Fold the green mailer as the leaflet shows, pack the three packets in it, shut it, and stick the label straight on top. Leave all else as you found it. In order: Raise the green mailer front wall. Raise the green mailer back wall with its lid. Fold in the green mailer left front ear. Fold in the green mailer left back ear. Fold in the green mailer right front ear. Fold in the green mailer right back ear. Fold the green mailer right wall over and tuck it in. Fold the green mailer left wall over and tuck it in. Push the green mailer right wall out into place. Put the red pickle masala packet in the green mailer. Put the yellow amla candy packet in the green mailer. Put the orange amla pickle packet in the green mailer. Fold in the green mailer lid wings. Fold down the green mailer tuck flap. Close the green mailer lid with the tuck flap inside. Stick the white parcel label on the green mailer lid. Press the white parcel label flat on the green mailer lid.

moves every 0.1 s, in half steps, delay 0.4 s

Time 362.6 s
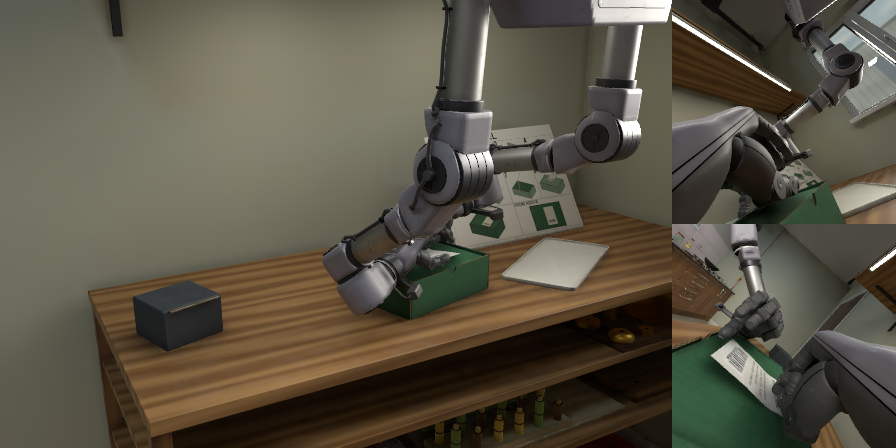C515 R542605591448580472436441450000t521544580i521549625m505544574r489540566l473537559e627544564 L553598566573534559485592465021t515472624i522435626m505435625r489460566l473462560e544544490

L450446461
L450446463
L459454468
L470468477
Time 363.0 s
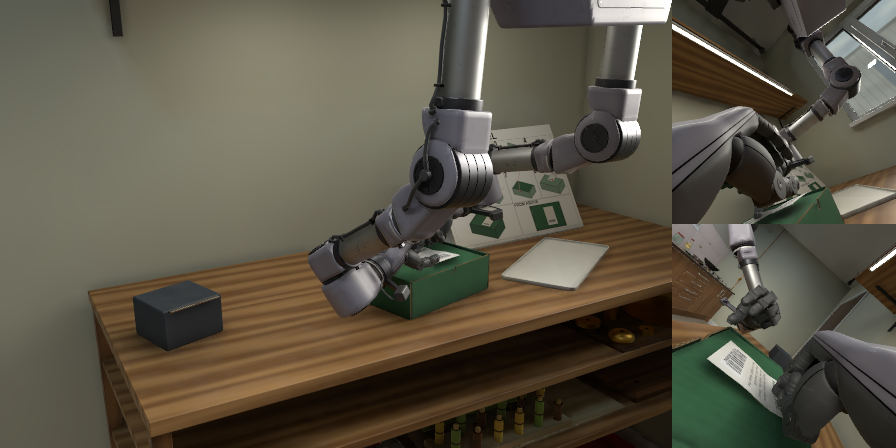C515 R542605590448580472436441450000t521544580i520547624m505544574r489540566l473537559e627544564 L545593557573534559485592465021t515472624i522435626m505435625r489460566l473462560e541543478

L485482489
Ri500499499
Ri500500499
Ri500500499 L500500500
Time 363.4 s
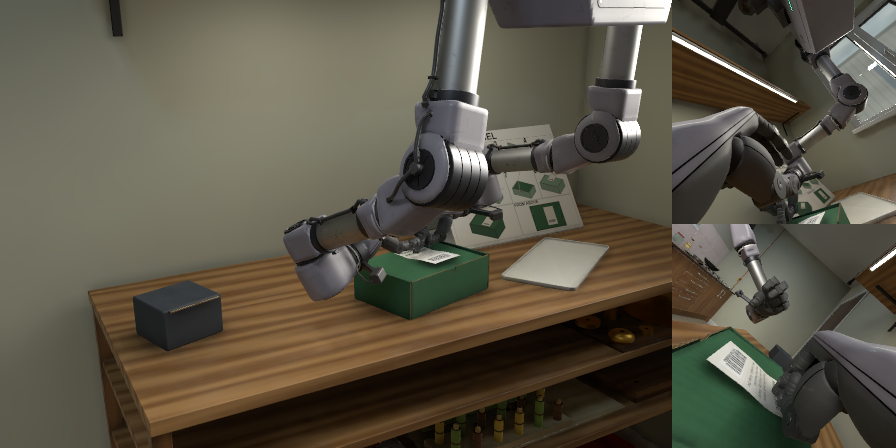C515 R542605590448580472436441451000t521544580i520547624m505544574r489540566l473537559e627544564 L535582550573535559485592465021t515472624i522435626m505435625r489460566l473462560e536540467

R502504500i500501500 L500500498t500502500i500498500m500498500
R504488498 L499498490500502500500t500505500i501494500m500494500
R507472491i500502500 L498496480t500509500i501491500m500491500
R518474476i500502500 L496494474t500510500i501490500m500489500
